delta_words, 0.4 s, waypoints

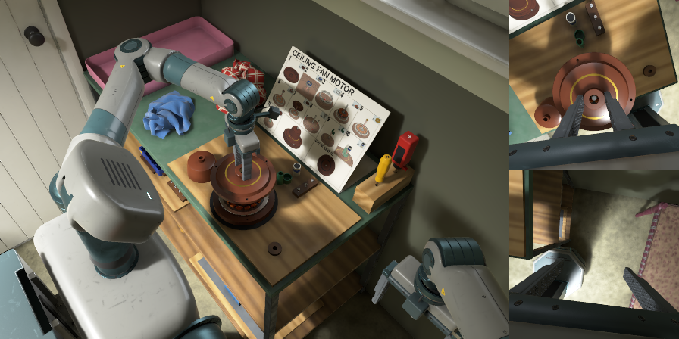R 297 831 302, 0 100 0, 62 0 -79, 128. L -33 908 767, 0 100 0, 39 0 -92, 44. Base. Camera 1075, 0 76 64, 100 0 0

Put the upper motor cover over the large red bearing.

R right 0 tipaway 0 L down 71 tipaway 0 close 9 B500500500
